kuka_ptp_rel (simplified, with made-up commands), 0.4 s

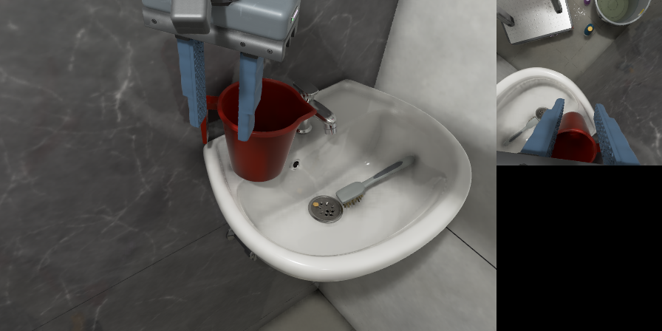R joints -31 3 104 -4 69 55, 476 246 1187, 10 -1 -99, 38 92 3, 44. Torso joints 642. Camera 72 251 1543, 68 -6 -73, -5 -100 4

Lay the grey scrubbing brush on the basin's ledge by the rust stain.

PTP_REL {A1 9.32, A2 -0.46, A3 6.25, A4 -1.94, A5 -8.58, A6 4.39}
